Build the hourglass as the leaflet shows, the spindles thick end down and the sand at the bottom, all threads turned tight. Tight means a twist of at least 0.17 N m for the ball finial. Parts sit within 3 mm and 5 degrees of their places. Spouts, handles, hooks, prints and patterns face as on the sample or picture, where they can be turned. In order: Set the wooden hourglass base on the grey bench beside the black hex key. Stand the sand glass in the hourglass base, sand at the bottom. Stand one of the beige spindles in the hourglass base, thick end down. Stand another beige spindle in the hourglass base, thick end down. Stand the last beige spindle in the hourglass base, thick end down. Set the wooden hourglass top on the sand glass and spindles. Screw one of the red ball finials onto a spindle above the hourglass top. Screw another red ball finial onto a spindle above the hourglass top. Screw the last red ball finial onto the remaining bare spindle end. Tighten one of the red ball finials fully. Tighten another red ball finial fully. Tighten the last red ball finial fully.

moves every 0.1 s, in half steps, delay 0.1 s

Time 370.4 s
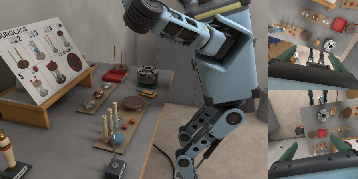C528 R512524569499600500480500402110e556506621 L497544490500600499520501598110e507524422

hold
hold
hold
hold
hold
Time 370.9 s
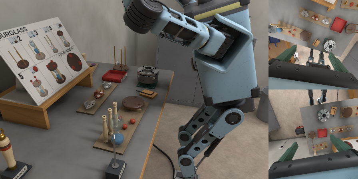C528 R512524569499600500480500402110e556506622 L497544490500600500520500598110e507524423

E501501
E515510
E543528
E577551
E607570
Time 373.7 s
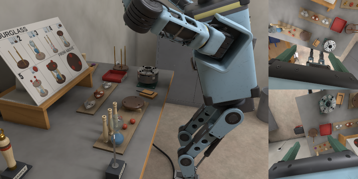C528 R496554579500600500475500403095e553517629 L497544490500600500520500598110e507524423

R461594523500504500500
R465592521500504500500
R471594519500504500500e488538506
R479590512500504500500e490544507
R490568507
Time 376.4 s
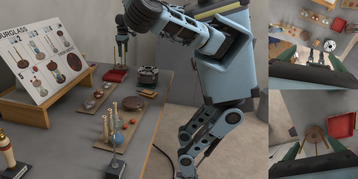C528 R483612588500600500470500405094e545546633 L497544490500600500520500598110e507524423

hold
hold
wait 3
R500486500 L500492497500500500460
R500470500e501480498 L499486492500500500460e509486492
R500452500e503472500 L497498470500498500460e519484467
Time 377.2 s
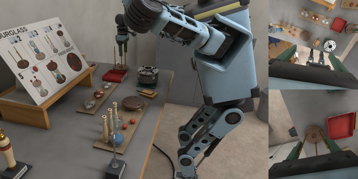C528 R483611588500600500470500405077e546546633 L497543490500600499520500598109e507524423

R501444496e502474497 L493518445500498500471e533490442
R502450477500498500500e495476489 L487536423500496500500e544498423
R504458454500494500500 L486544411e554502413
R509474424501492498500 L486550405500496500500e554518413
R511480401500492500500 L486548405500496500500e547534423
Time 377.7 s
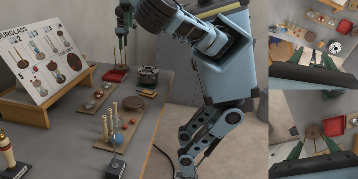C528 R483599583500600500471500404076e545539631 L495549474501600499517501598066e517522406

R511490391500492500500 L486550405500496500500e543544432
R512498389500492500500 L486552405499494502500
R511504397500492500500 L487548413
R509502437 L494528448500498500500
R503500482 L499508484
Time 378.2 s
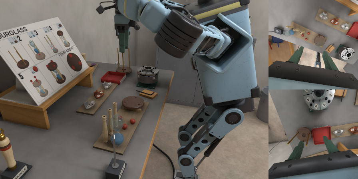C528 R487596555500600501479501402067e534536615 L491563449500600500513500599066e529534387

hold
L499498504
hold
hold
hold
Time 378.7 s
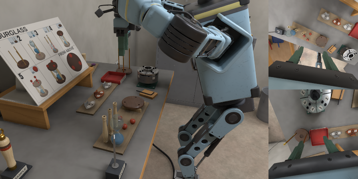C528 R487596552500600500479500402067e534536614 L491564447500600500513500599066e531535386

hold
R500492503500502500528
R501482506500506500500
R502482524500514500500
R504488548500522500500
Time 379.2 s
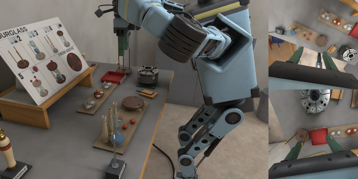C528 R487594553500600500477500403091e534535615 L491564447500600500513500599066e531535386

R506494569500532500500
R506500579500538500500
R506506569500534500500
R503510550500526500500
R501516526500514500500
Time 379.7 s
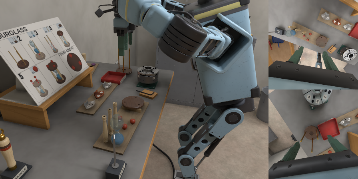C528 R489593570500600500451500413095e542535626 L491564447500600500513500599066e531535386

R501520508500506500500
hold
R500504500
hold
hold
hold
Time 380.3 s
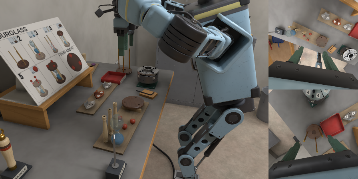C528 R489597574500600500444500417095e544537629 L491564447500600500513500599066e531535386

R500508500500494500500e498494496
R499520502500490500500e498502499
R499534502
R500548500
R500552500
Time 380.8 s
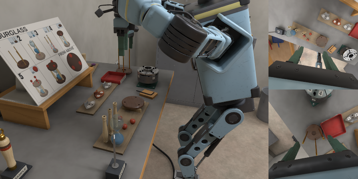C528 R489602574500600500448500414095e543538629 L491564447500600500513500599066e531535386

R500548500
R500534500500500500500
R500522500
R500510500
R500504500
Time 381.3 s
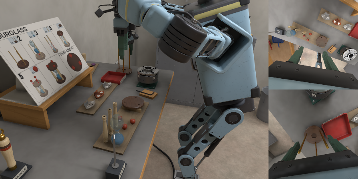C528 R489612574500600500448500414095e542544629 L491564447500600500513500599066e531535386

hold
hold
R500500500500500500472
hold
hold
hold
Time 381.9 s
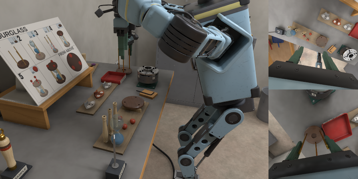C528 R489612574500600500448500414077e542544629 L491564447500600500513500599066e531535386

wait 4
R500488500
R500474500
R500458500
R500450500
R498446499
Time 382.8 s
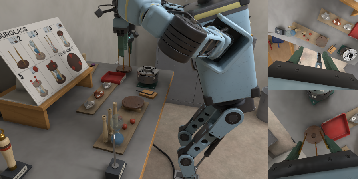C528 R489608574500600500448500414077e543542629 L491564447500600500513500599066e531535386

R500450500e506474499
R500458500e506476499
R500468500e502482497
R500482500
hold
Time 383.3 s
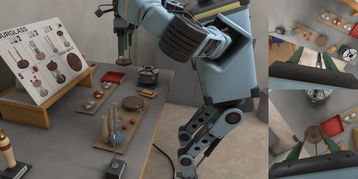C528 R489595574500600500448500415077e544536629 L491564447500600500513500599066e531535386

hold
hold
R498498489500498500500 L500492497
R495498474500496500500 L500486490
R490500453500492500500 L496500472500498500500
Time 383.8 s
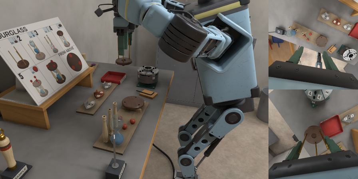C528 R488595572500600500449500414077e543536628 L491563447500600500513500599066e531534386

R486500435500488500500 L492520450
R484498421502484501500 L489540427500496500500
R483498415502484501500 L488552415500496500500
R487498413500484500500e464496434 L488556409500496500500
R490498413499484502500e468492432 L488556409500496500500
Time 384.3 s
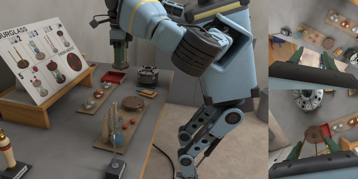C528 R484595553500600500460501408077e534536615 L488571429500600500510500599066e538541380

R494498414499484502500 L488556412499496502500
R501498414500482500500 L487558413499496502500
R508500414500482500500 L490566423500496500500
R514498413500484500500 L492568437500496500500
R520498415500484500500 L494556464499496502500
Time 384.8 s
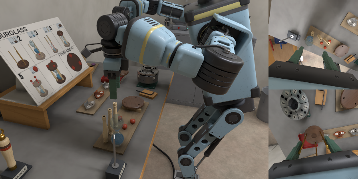C528 R485595528500600500476500403077e526536596 L485588406500600501506499600066e551550373

R525500419499484502500 L498540486
R527502423499484502500 L500520500
R526506427500484500500
R520520443500488500500 L500500500
R513534462500492500500
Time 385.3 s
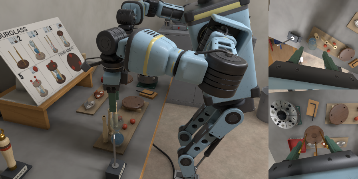C528 R491596507500600500491500400077e523537579 L485596403500600500505500600066e554552372

R506546482e496520482
R502552494e496522492
R500548500e497520498
R500536500
R500526500
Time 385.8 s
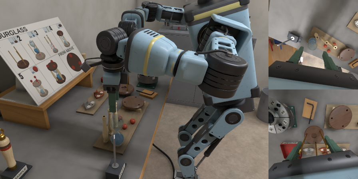C528 R493609503500600500493500400077e522542574 L485596403500600500505500600066e554553372

R502520501 L500500500
hold
hold
hold
R500500500500500500515
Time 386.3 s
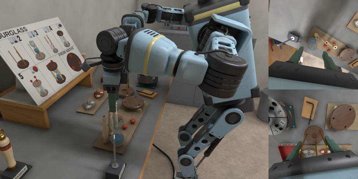C528 R493612503500600500493500400077e522545574 L485596403500600500505500600066e554552372

hold
hold
hold
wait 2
L504516498
L510534497
